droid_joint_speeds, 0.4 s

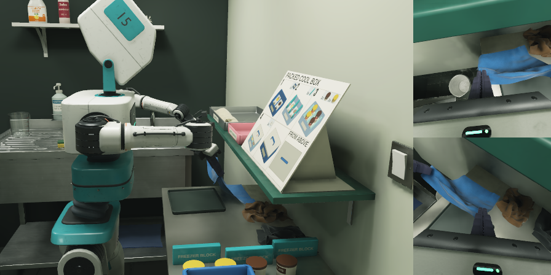R joints 88 -6 -97 88 -125 69 -110, 481 185 143, 49 30 -82, 53 -85 0, 1. L joints 104 90 -113 123 -118 55 -137, 474 411 148, 56 2 -83, 4 -100 0, 2. Torso joints 402. Base. Camera 259 -1348 673, 10 97 -24, 99 -10 1

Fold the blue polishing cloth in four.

[0.20, 0.19, 0.20, 0.39, 0.24, 0.32, 0.12, 1.00, 0.18, 0.02, 0.25, 0.32, 0.23, 0.49, 0.12, 1.00, -0.009, 0.000, 0.000, 0.000]
